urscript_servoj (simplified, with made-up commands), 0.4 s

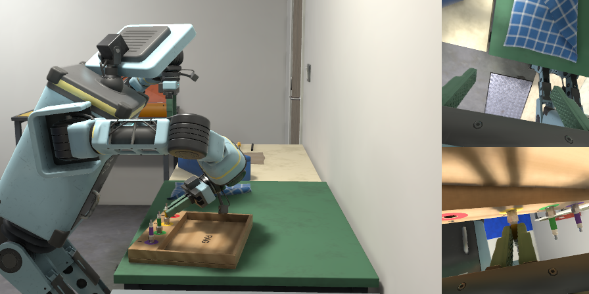R joints 126 24 -120 103 -44 106 45, 310 -185 73, -79 -38 -48, 44 -90 0, 9. L joints 72 96 -1 135 -54 115 -129, 255 387 270, 0 0 -100, 0 -100 0, 110. Torso joints 386. Base. Camera 506 -1806 557, -3 98 -18, 100 3 0
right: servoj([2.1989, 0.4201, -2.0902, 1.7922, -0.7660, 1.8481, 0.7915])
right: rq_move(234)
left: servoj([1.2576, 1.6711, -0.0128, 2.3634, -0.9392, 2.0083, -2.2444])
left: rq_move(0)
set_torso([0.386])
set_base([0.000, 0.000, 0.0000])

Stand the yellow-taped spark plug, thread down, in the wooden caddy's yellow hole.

right: rq_move(179)
